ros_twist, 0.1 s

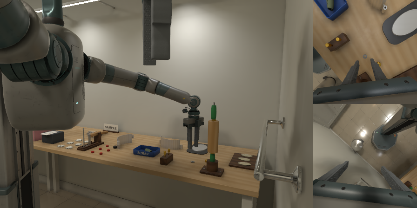R 327 -407 528, 0 0 -100, 0 100 0, 128. L 665 460 101, -1 0 -100, 85 52 -1, 45. Base. Camera 280 -780 491, 13 98 -11, 99 -14 0

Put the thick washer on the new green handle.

right_twist: {linear: {x: 0.000, y: 0.000, z: 0.000}, angular: {x: 0.00, y: 0.00, z: 0.00}}
right_gripper: {position: 0.128}
left_twist: {linear: {x: -0.001, y: -0.004, z: -0.121}, angular: {x: 0.00, y: 0.00, z: 0.00}}
left_gripper: {position: 0.045}
cmd_vel: {linear: {x: 0.000, y: 0.000}, angular: {z: 0.00}}
